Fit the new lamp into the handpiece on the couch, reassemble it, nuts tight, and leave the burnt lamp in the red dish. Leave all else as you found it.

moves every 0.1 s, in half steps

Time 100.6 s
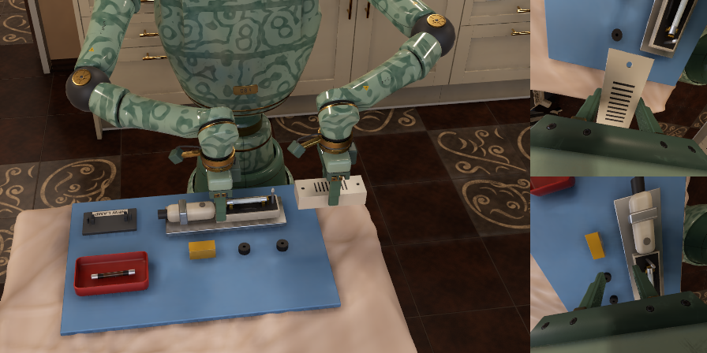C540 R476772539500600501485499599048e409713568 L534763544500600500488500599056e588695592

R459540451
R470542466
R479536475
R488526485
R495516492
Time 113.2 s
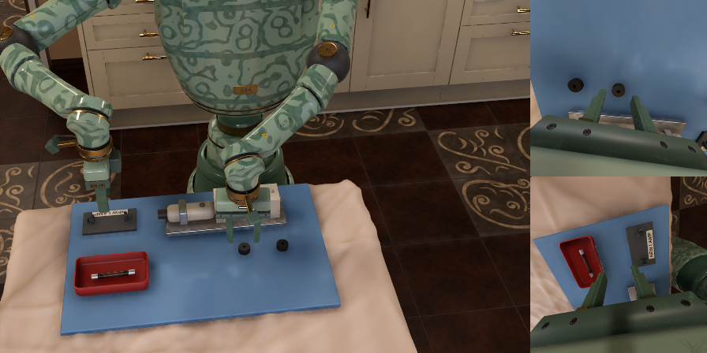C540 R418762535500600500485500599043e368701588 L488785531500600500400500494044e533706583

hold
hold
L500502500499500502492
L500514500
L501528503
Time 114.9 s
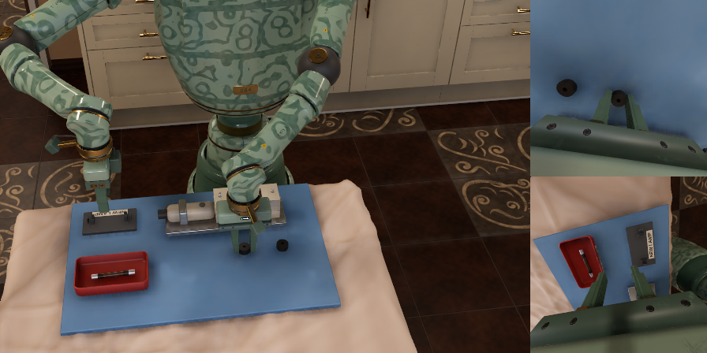C540 R418762535500600500485500599043e368701588 L488792531500600500401500488025e529710585

hold
L500500500
hold
hold
L500478500500492500500
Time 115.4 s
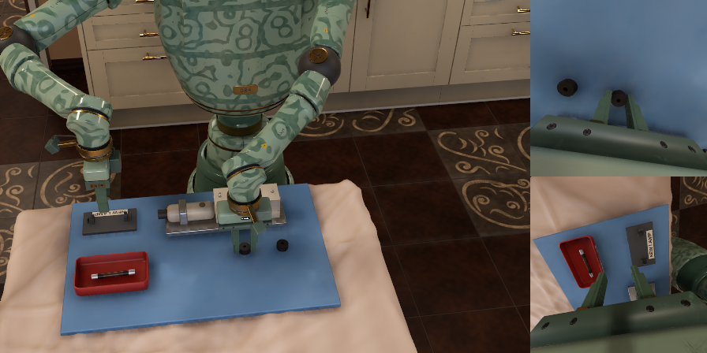C540 R418762535500600500485500599043e368701588 L488792531500600500401500488025e529710585

L500452500500482500500
L500424500500474500500e541452475
L496408505502470501500
L489412524502466501500
L478428543502464501500
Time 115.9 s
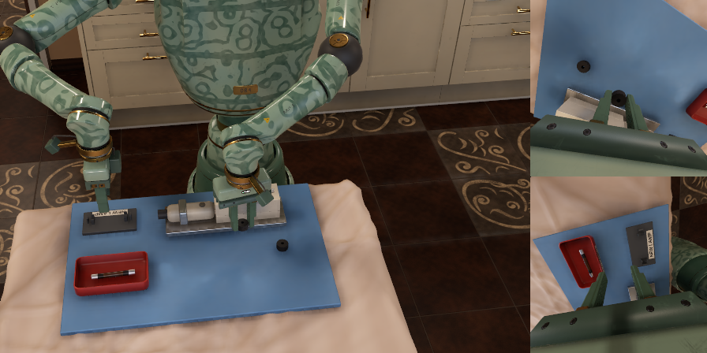C540 R418762535500600500485500599043e368701588 L487773533499600499407499464025e540698580

L467456567501462498500
L459482581501462498500
L461496577502464501500
L468504565502466501500
L480514542502472501500
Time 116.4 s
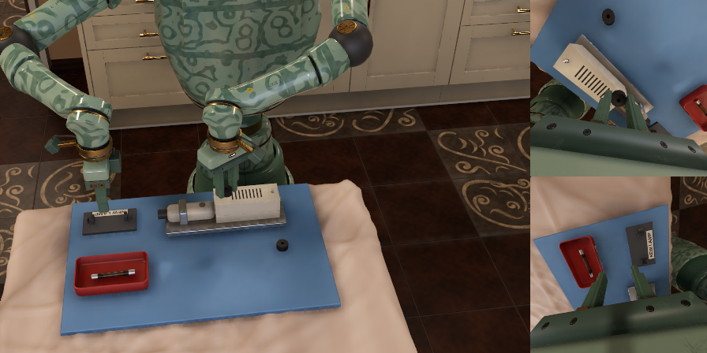C540 R418762535500600500485500599043e368701588 L478768551500600499425500434025e543691578

L491520520502478501500
L495514507
hold
L499500502
hold
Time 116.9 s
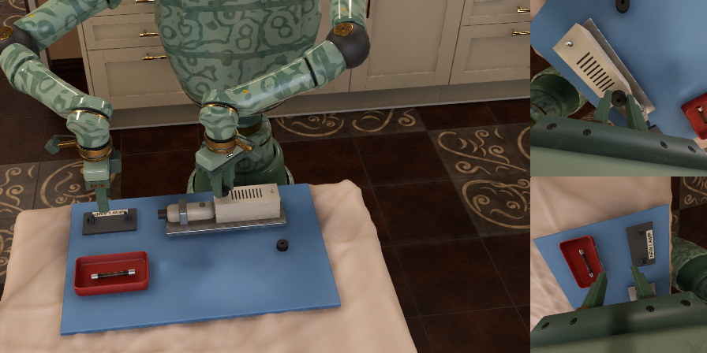C540 R418762535500600500485500599043e368701588 L476770554500600500431500427025e542693578

L499500502500496500500
L493500506500478500500
L490500511498462499500
L490502511498472499500
L493506508
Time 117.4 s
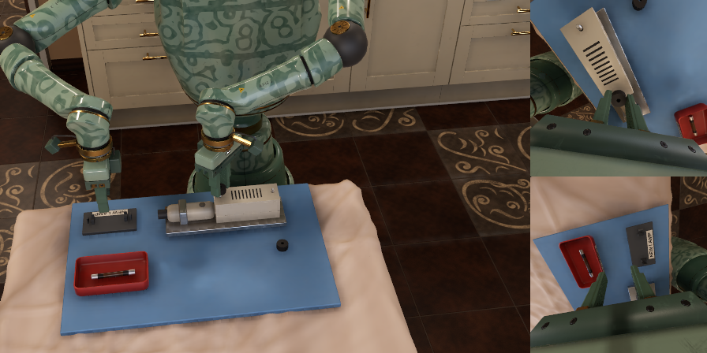C540 R418762535500600500485500599043e368701588 L475771556500600499447499415025e540692578

L496508505
L499508502
L499508502
L499506502
L499508502
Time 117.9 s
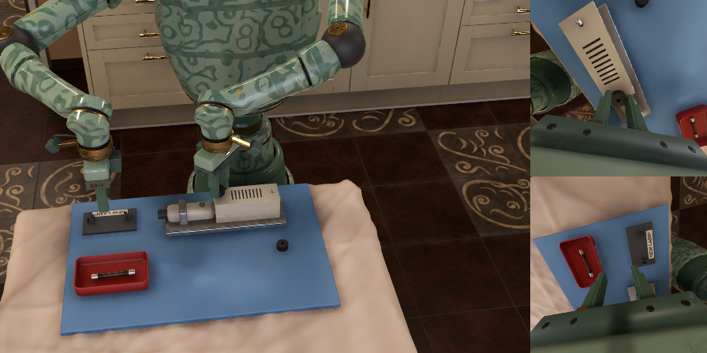C540 R418761535500600500485500599043e368701588 L474772556500600499447499415025e539693579

L499508502502500501500
hold
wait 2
L501506503
L499504502
hold
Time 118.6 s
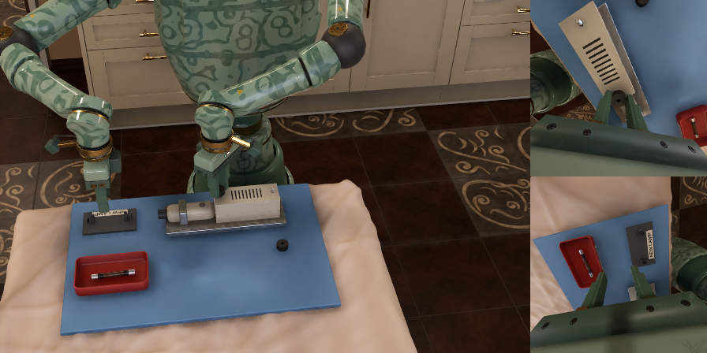C540 R418762535500600500485500599043e368701588 L474772556500600500447500415025e540693578

L501502503
L502502501
hold
L498502499
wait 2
L499504502
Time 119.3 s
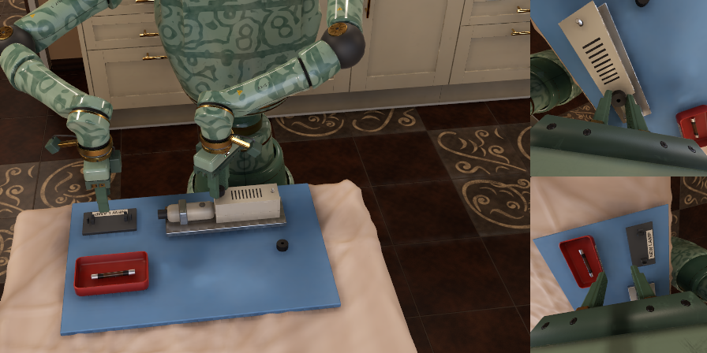C540 R418762535500600500485500599043e368701588 L474772556500600500447500415025e539693579

L497504503
L499502504
L500502504
L503502503
L505502504
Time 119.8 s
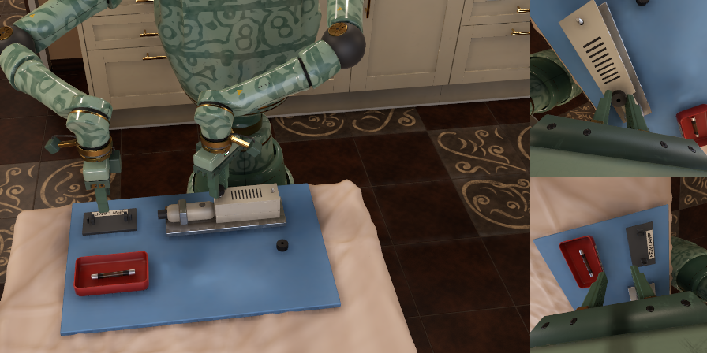C540 R418762535500600500485500599043e368701588 L474772556500600500447499415025e540693578

L508502503
L506504500
L504504495
hold
R500500500 L502502494
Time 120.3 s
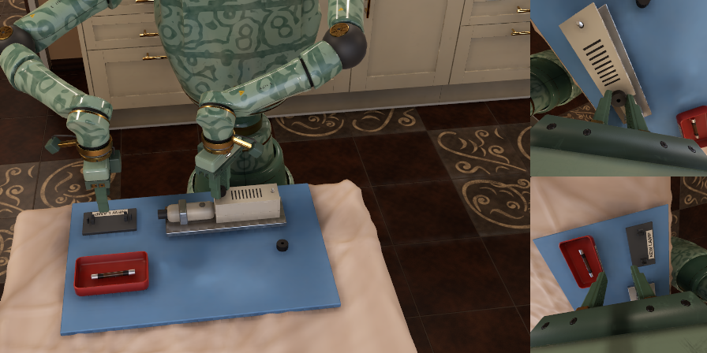C540 R418762535500600500485500599043e368701588 L475773556499600500447500415025e540693579

L501500498
L502500501
L502502501
L500502500
L500502500
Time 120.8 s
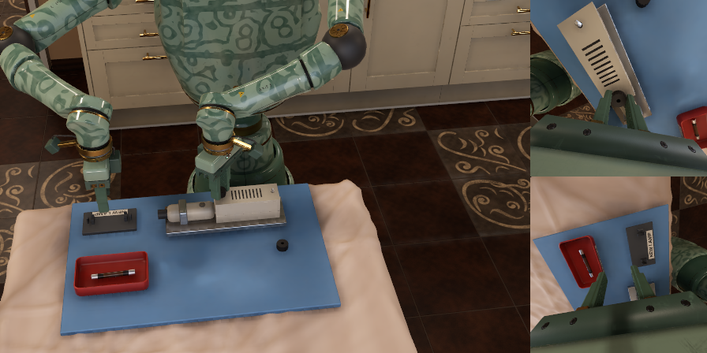C540 R418762535500600500485500599043e368701588 L475773556500600500447500415025e540693579

L499504502499498502500
hold
L500504500501500503500
L500506500
hold
L499504502
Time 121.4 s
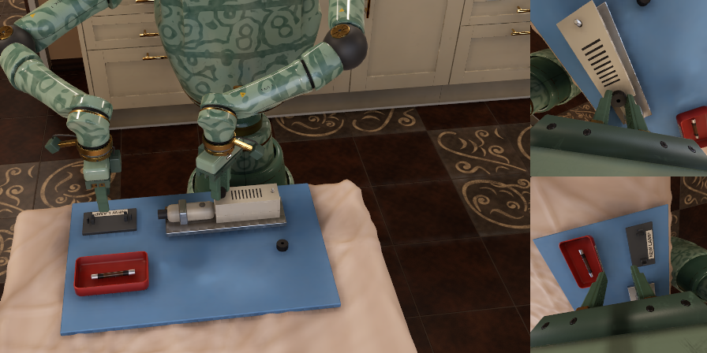C540 R418761536500600500485500599043e368701588 L475774556498600500447499415024e541694579

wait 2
L499502502
hold
L501502503
L501504503
L500504500
hold
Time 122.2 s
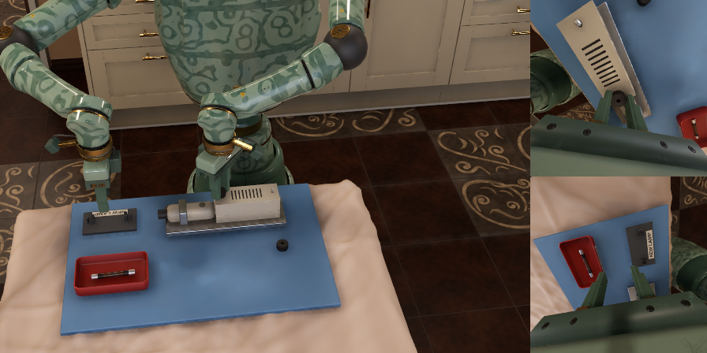C540 R418761536500600500485500599043e368701588 L475774556498600500447499415024e541694579

L498502499
hold
L497502501
hold
L495504502
L497502503
L498502506
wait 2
L500504506
L502504505
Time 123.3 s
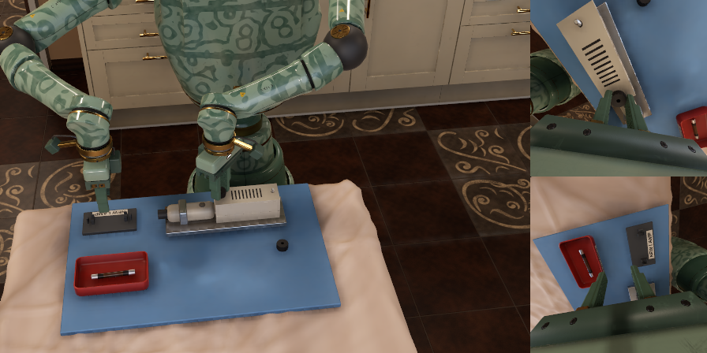C540 R418762535500600500485500599043e368701588 L475774556498600500447499415024e541694579

hold
L503502503
hold
L504504501
L504504500
L503504499
L503504497
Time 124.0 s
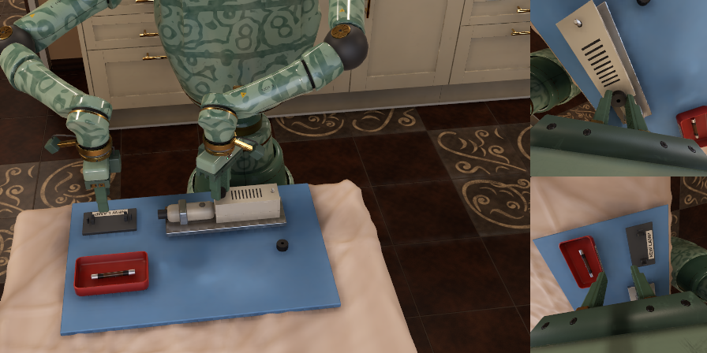C540 R418762536500600500485500599043e368701588 L475774556498600500447499415024e541694579

L501504496
L500502496
hold
L498504495
L500500500500500500500
hold
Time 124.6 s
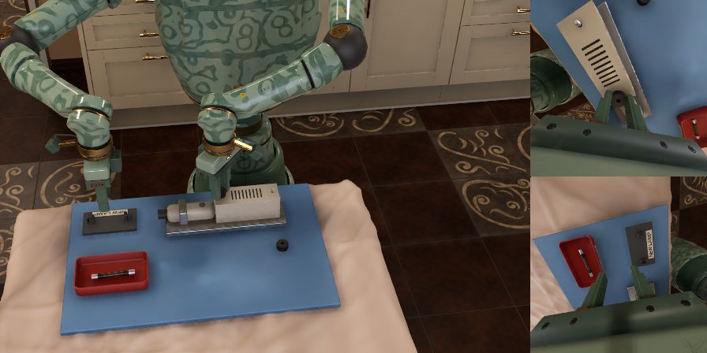C540 R418762536500600500485500599043e368701588 L475774556498600501447500415024e541694579

hold
hold
hold
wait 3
L500502500499530502500
L501502498497564501500
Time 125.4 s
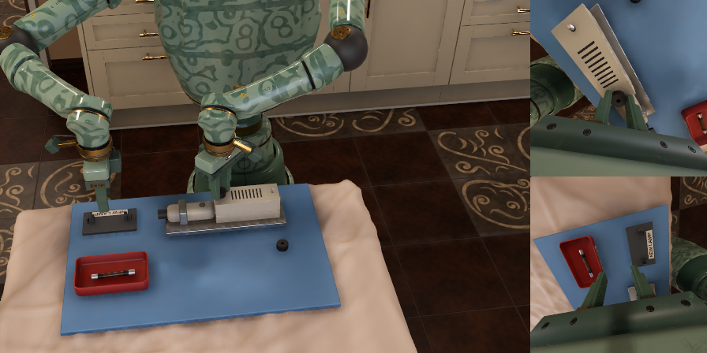C540 R418762535500600500485500599043e368701588 L475774556498600501434499425024e541694579

L501502498497592501500
L500502500497610501500
L500502500497618501500
L502502501497618503500
L502502501497618503500
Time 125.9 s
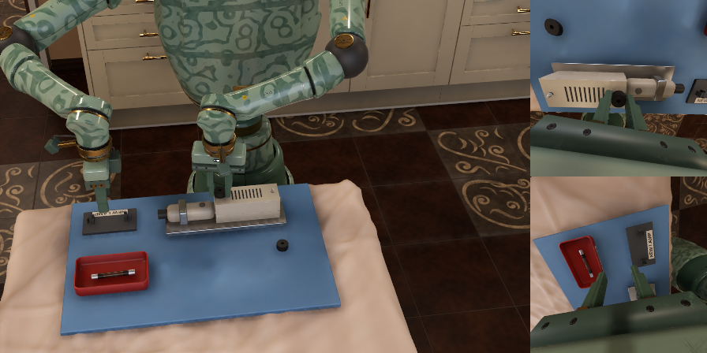C540 R418762535500600500485500599043e368701588 L474774556498600501402498518024e542699580

L502502501497620503500
L502502501497620501500
L504502501497620501500
L504502500497618501500
L504502500497618501500
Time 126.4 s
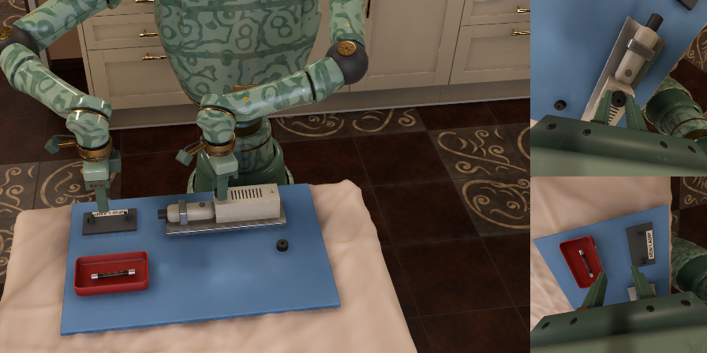C540 R418762535500600500485500599043e368701588 L474774556498600501474498596024e542704581

L504502500497620501500
L504502500497620501500
L505502498497618501500
L505502498497616503500e503508503
L505502498495618502500
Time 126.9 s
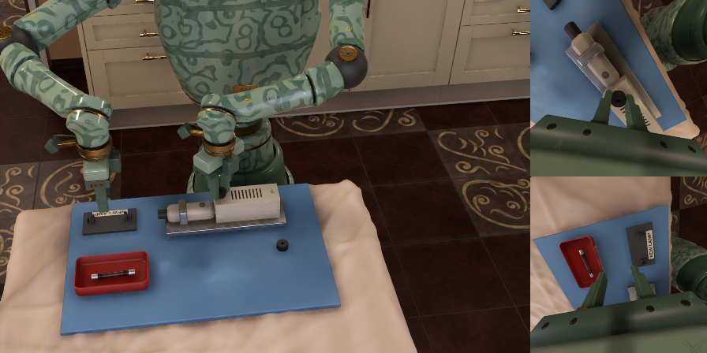C540 R418761535500600500485500599043e368701588 L474774556498600502575501566024e543708583

L505502498495620502500
L505502498496620500500
L503502497496618500500
L503502497497618503500
L503502497497618503500
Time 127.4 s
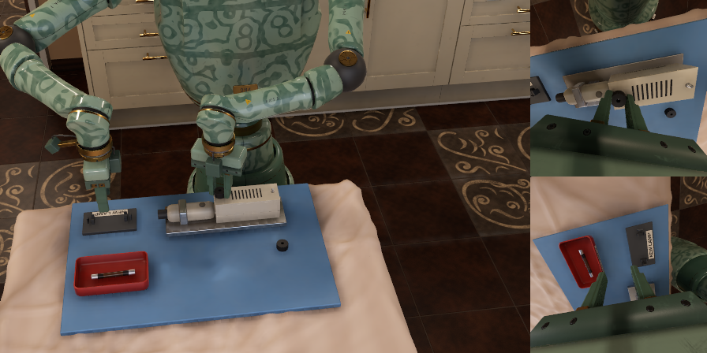C540 R418762536500600500485500599043e368701588 L474774556498600502592502461024e542711584

L503504497497618503500
L503502497497616503500
L503500497497602503500
L503498497497580503500
L503496499499546502500
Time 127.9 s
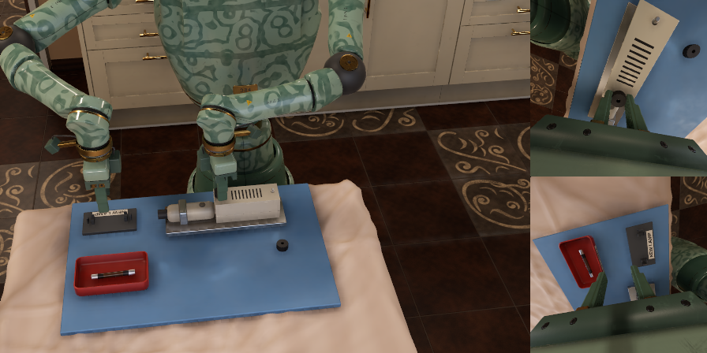C540 R418762535500600500485500599043e368701588 L474774556498600501525501403024e542713585

hold
hold
hold
L503498499500470500510
L501500498500436500500
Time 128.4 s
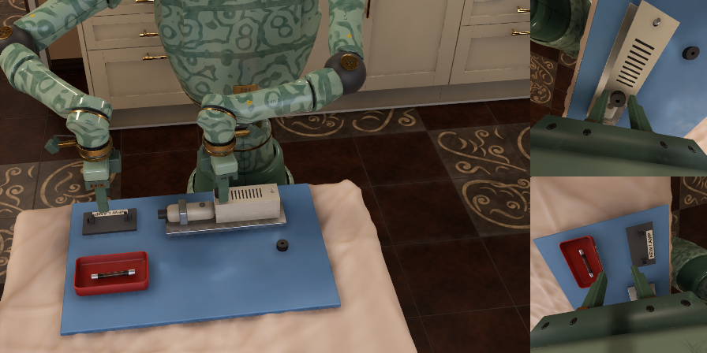C540 R418762535500600500485500599043e368700588 L475774556498600501538501407034e542713585

L500500500503408499500
L499500502503390499500
L499498502503384499500
L500498500503384499500
L500500500503382499500
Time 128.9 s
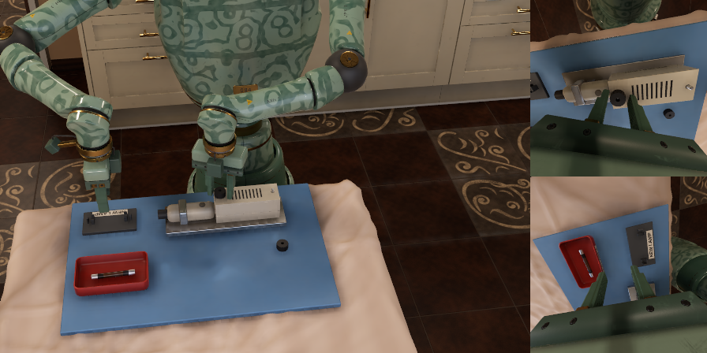C540 R418762535500600500485500599043e368701588 L475774556498600501599502486034e543711584

L499500502503382499500
L499498502503382497500
L500498500503382497500
L500498500503382499500
L502500501503384499500e501482492
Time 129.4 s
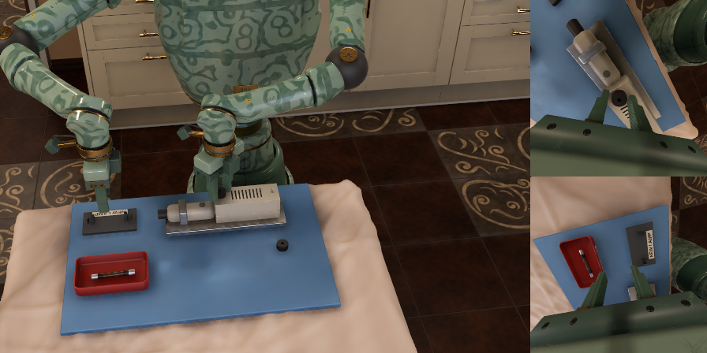C540 R418762535500600500485500599043e368701588 L474774556498600501556500583034e543708583

L502500501503382499500
L500498500503384497500
L499498502503382497500
L499498502503380499500
L499498502503382499500
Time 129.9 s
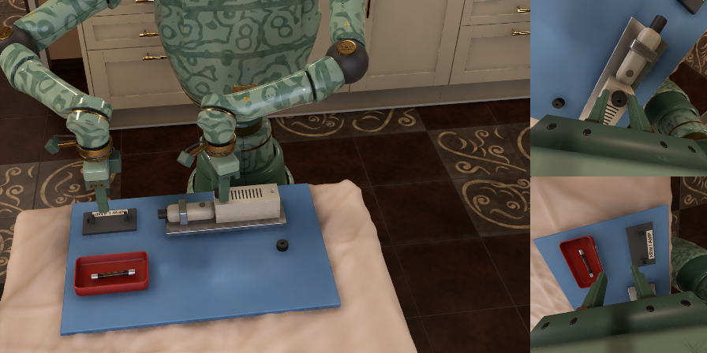C540 R418762535500600500485500599043e368701588 L475774556498600501450498586034e542704581

L500498500503384499500
L500498500503382499500
L499500502503384499500
L499498502503384499500
L499498502503382499500
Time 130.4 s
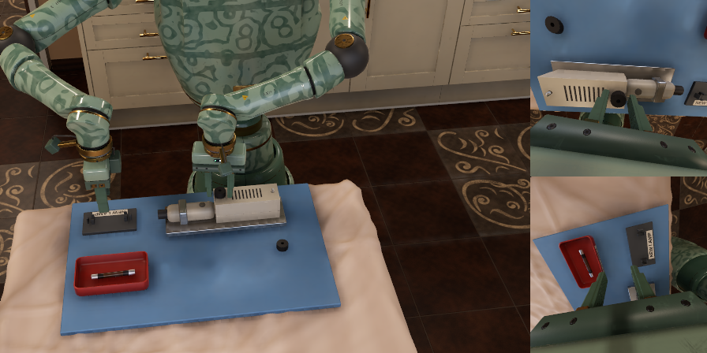C540 R418762535500600500485500599043e368701588 L474774556498600501400498493034e542699580

L500498500503382499500
L500498500503386499500
L499498502503398499500
L499500502503424499485
L500500500500486500500
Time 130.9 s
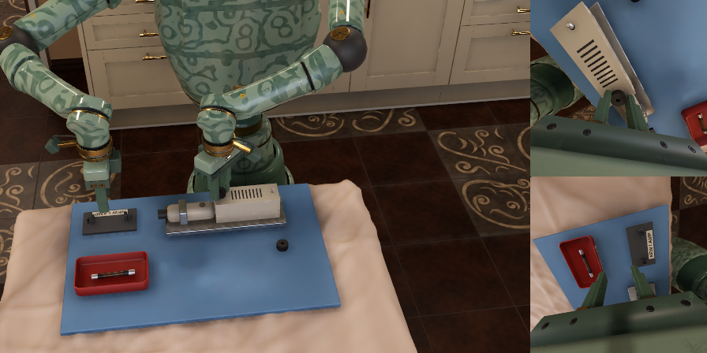C540 R418762535500600500485500599043e368701588 L475774556498600501441500419024e540695579

L502498501497546501500
L501498498497588501500
L501498498497608501500
L501500498497616501500
L501500498497618503500
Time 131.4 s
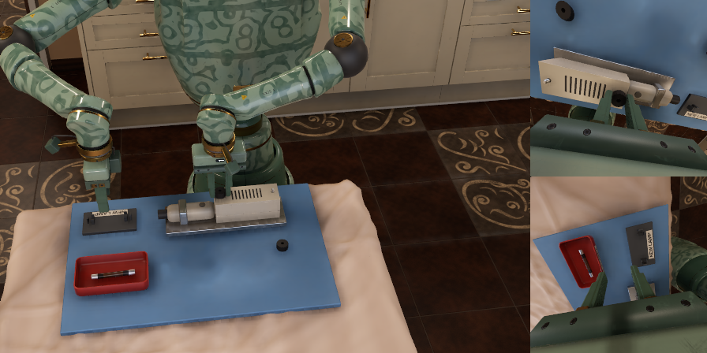C540 R418762535500600500485500599043e368701588 L474774556499600501400499497024e541699580

L501500498497618503500
L501500498497618503500
L501500498497618503500
L501500498497618503500
L501500498497620501500
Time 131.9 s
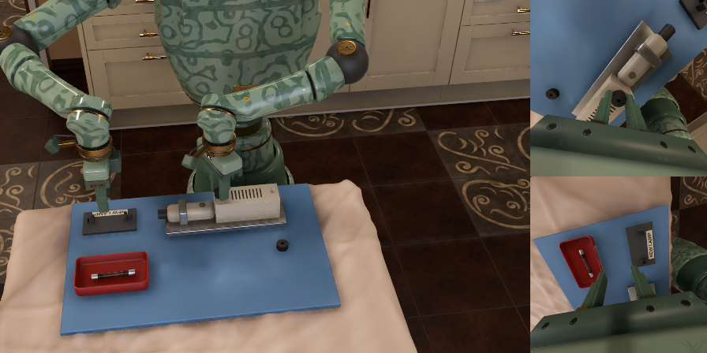C540 R418762535500600500485500599043e368701588 L474774556498600501454498589024e542704581

L501500498497616501500e501508503
L501500498497618503500
L503500499497618503500
L503500499495618502500
L503500499495618502500
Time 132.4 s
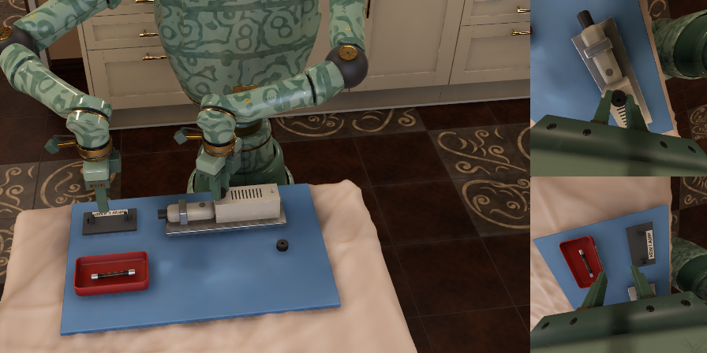C540 R418762535500600500485500599043e368701588 L474774556498600501560500580024e543707582

L503502499497618503500
L503502499497618503500
L503502499495618502500
L503502499495616502500
L503502499497616503500
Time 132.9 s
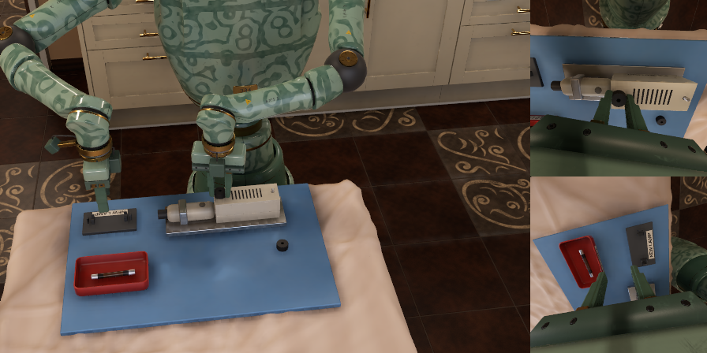C540 R418762535500600500485500599043e368701588 L474774556498600501598502481024e542711584

L503502499497616503500
L503502499497618503500
L503502499497616503500
L503502499497600501500
L503502499497580501500
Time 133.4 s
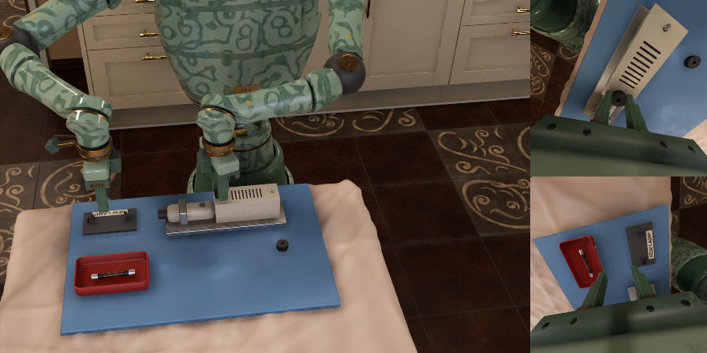C540 R418762535500600500485500599043e368701588 L474774556498600501536502407024e542713585

L503502499499548502500
hold
hold
hold
L500500500500500500500
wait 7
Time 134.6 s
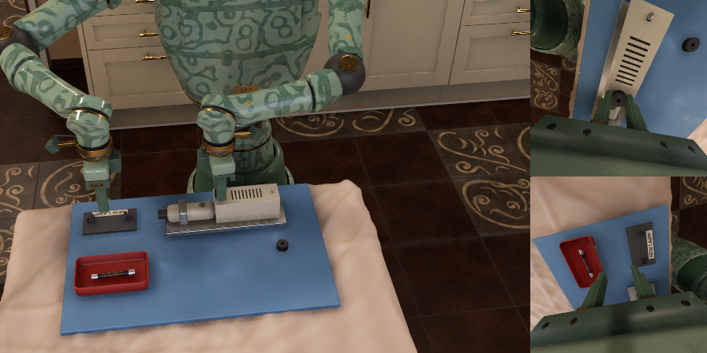C540 R418762535500600500485500599043e368701588 L474774556498600501522502402024e542714585

L502500501500468500510
L503502499501434498500
L500500500503408499500
L499498502503392499500
L502500501501384498500
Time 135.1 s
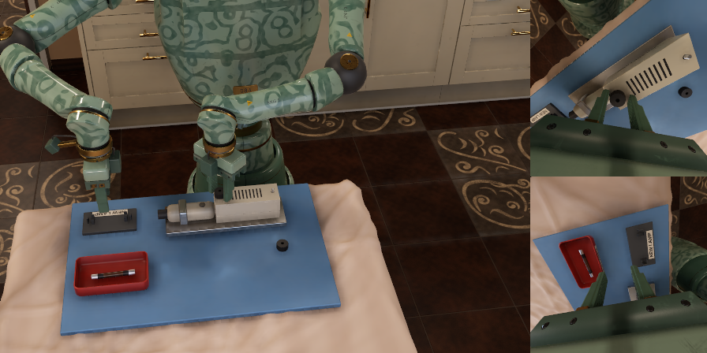C540 R418762535500600500485500599043e368701588 L475774556498600501584502445034e542713585

L500500500501384498500
L499498502503384499500
L499498502503382499500
L499498502503384499500
L499500502503382499500
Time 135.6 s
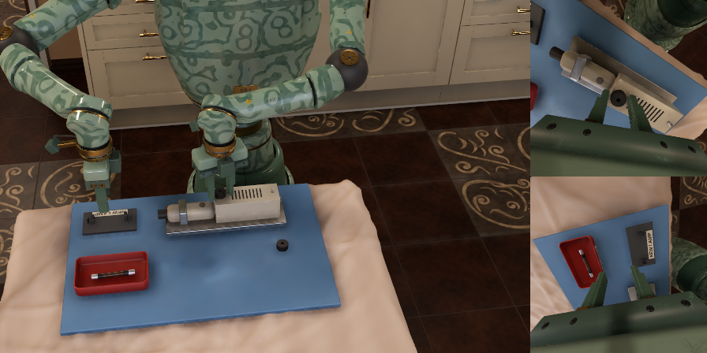C540 R418762535500600500485500599043e368701588 L474774556498600501586502551034e543710583

L500498500503384499500
L500498500503384499500
L500500500503384497500
L499498502503382499500
L500498500503382499500
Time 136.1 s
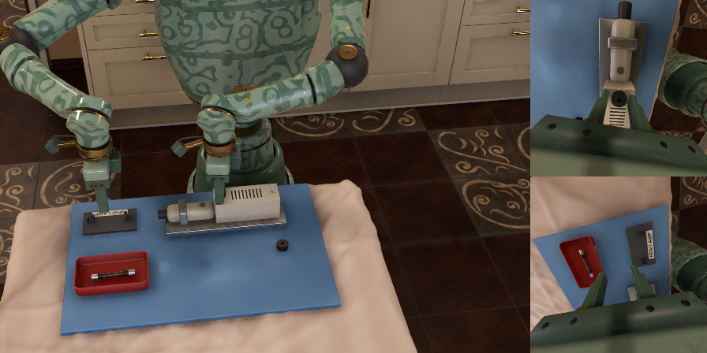C540 R418762535500600500485500599043e368701588 L474774556498600501503500600034e543707582

L502500501503382499500
L501500503503384499500
L499498502503382499500
L500498500503382499500
L500498500503384499500
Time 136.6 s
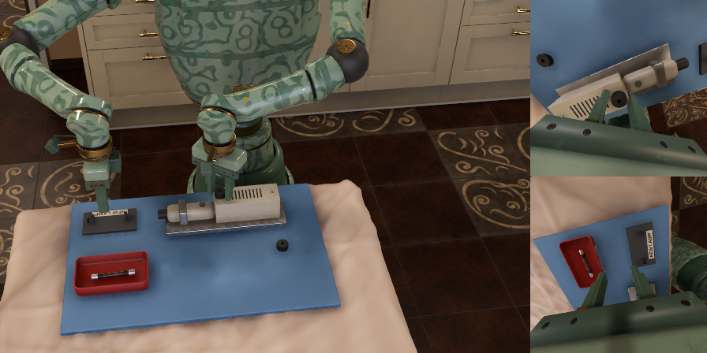C540 R418762535500600500485500599043e368701588 L475774556498600500407498537034e542703581

L499498502503382499500
L499498502503380499500
L500498500503382499500
L499500502503386499500
L499500502503400499500
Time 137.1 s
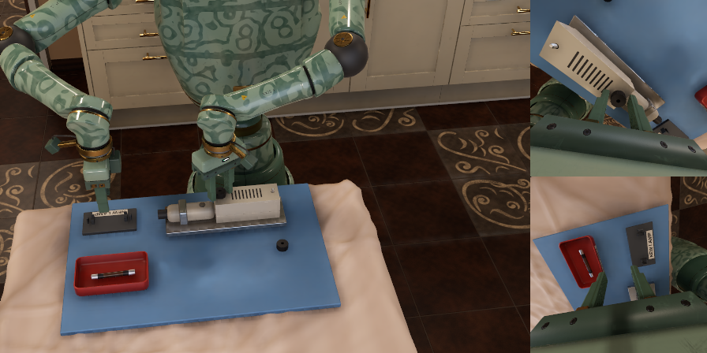C540 R418762535500600500485500599043e368701588 L475774556498600501420499441034e541698580

L500498500502426501485
L500498500500484500500
L502498501498546499500
L500498500497588501500
L500500500497610501500
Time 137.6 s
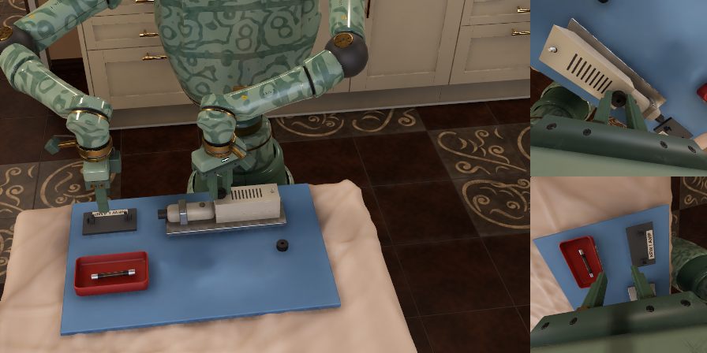C540 R418762535500600500485500599043e368701588 L475774556498600501411499454024e542699580

L500500500497616503500
L500500500499618504500
L500500500499618502500
L500500500497618503500
L502500501497618503500
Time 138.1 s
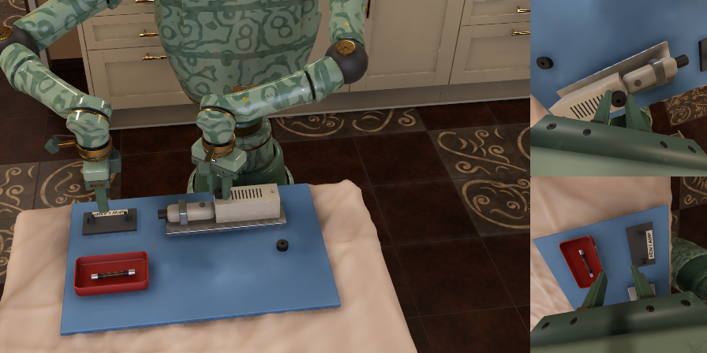C540 R418762535500600500485500599043e368701588 L474774556498600501420498560024e542704581

L502500501497618503500
L502500501497618501500
L502500501497616501500
L503500499497618501500
L503500499497618501500e501506503
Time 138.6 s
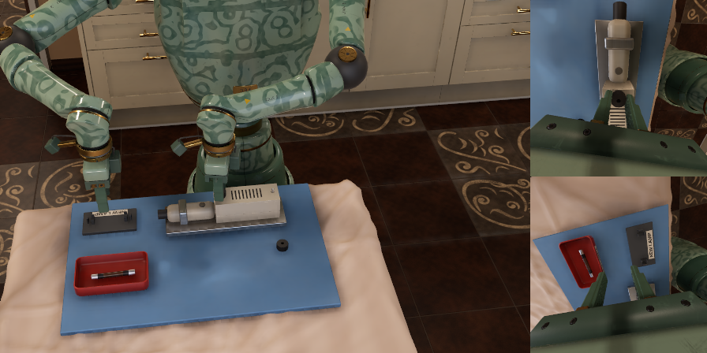C540 R418762535500600500485500599043e368701588 L474774556498600501508499600024e542708582

L503500499497616503500
L503500499495618502500
L503502499495618502500
L503502499495618502500
L503502499497618503500
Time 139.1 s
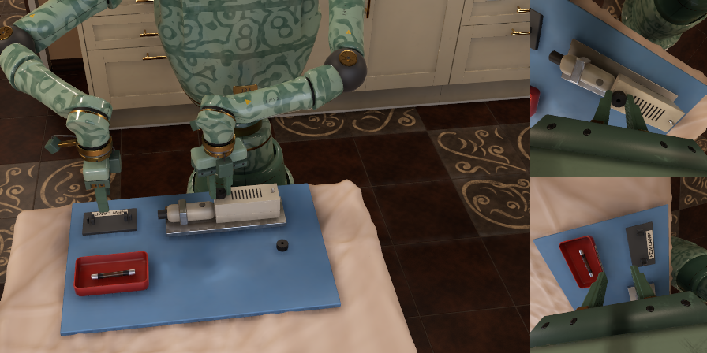C540 R418762535500600500485500599043e368701588 L474774556498600501593501537024e542710584

L503502499497618503500
L503502499497618503500
L503502499497612503500
L503502499497584503500
L501502498497556501500
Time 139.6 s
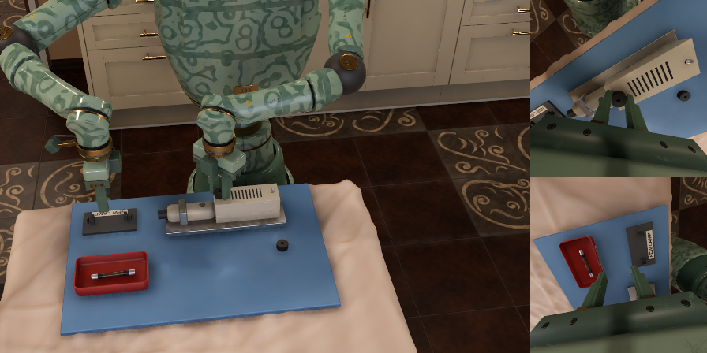C540 R418762535500600500485500599043e368701588 L474774556498600501577502437024e542713585

L501502498499542502500
L501502498499538502500
L503502499499538502500
L503502499499542502500
L503502499497554501500
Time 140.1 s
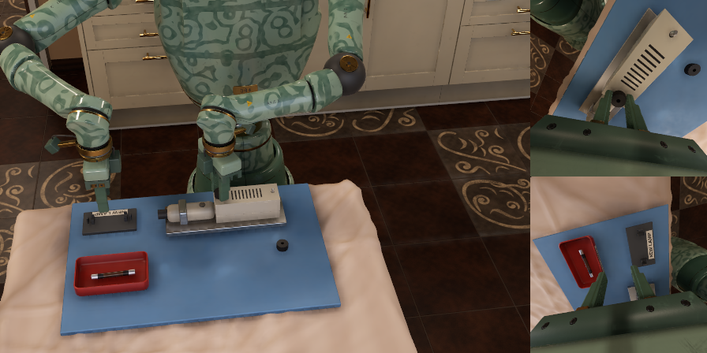C540 R418762535500600500485500599043e368701588 L474774556498600501546502411024e542714585

L501502498497562501500
L501502498499542502500
L501502498500516500500
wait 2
L500500500
hold
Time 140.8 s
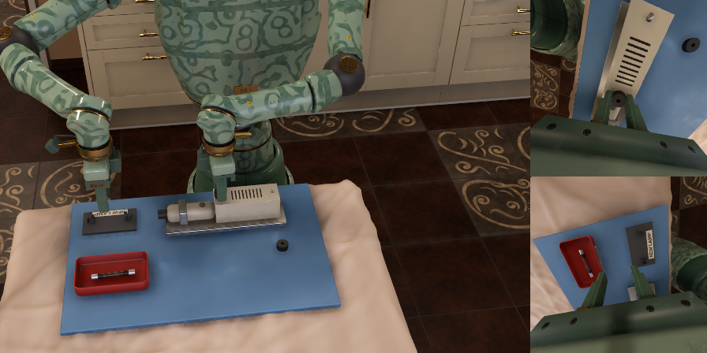C540 R418762535500600500485500599043e368701588 L474774556498600501522502402024e542715585

hold
hold
L500500500500500500500
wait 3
L500500500500468500510
L501502498500432500500
L501502498503408499500
